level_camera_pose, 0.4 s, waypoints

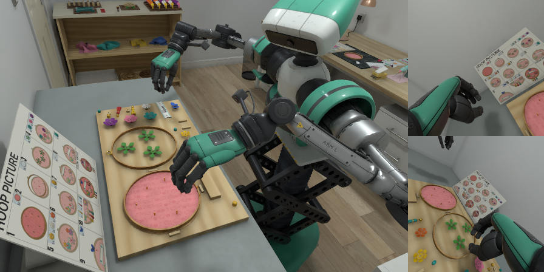R -114 479 881, -12 98 -18, -54 -21 -81, 16, tips 15 31 124, 23 62 125, 6 62 125, -10 40 66, -22 39 59. L -13 410 385, -38 92 -13, 85 40 33, 12, tips 15 -33 125, 21 -60 125, 4 -60 126, -12 -61 122, -28 -63 109. Base. Camera 1504, 4 61 79, 100 -6 0
R471620470488598482446479419016t500500500i500500500m500500500r500500500l500500500 L497603346462592487585540533012t500500500i500500500m500500500r500500500l500500500 B500500500

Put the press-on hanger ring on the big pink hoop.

R471620471488598482446478419016 L497602347462592486585540533012 B505515500
